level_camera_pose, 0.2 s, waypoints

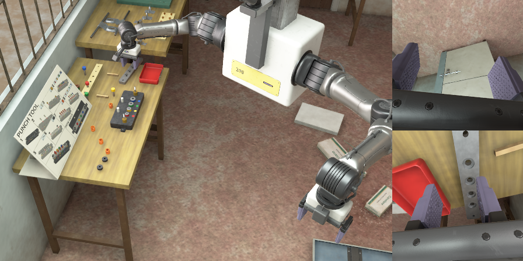R -276 1351 1824, 0 100 0, -95 0 31, 48. L 333 992 695, 0 100 0, 78 0 -62, 94. Base. Camera 1428, 2 70 72, 100 -2 0
R431838706500600500405500531048 L583748424500600500578500438094 B500500500

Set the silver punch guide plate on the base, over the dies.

R430842715500600500405500533048
